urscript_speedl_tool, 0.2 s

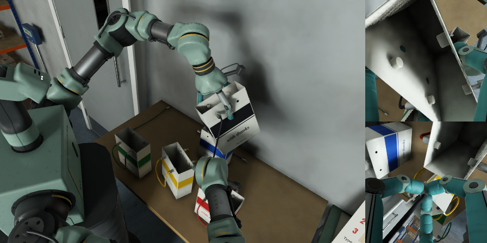R 136 709 486, 12 83 54, -79 41 -46, 7, tips 0 -13 132, 8 4 132, -11 6 132. L 152 464 568, 46 89 -5, 33 -22 -92, 68, tips 0 48 146, 35 -21 146, -29 -21 145. Base. Camera 1801, 4 68 73, 100 -6 0

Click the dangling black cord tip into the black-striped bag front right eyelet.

speedl(in_tool([0.012, -0.005, -0.019, 0.00, -0.03, -0.09]), a=5) # right
rq_move(255) # right
set_thumb([0.000, 0.007, -0.005]) # right
set_index([-0.006, -0.005, -0.008]) # right
set_middle([0.010, -0.008, -0.009]) # right
speedl(in_tool([0.000, 0.000, 0.000, 0.00, 0.00, 0.00]), a=5) # left
rq_move(160) # left
set_thumb([0.000, 0.000, 0.000]) # left
set_index([0.000, 0.000, 0.000]) # left
set_middle([0.000, 0.000, 0.000]) # left
set_base([0.000, 0.000, 0.00])
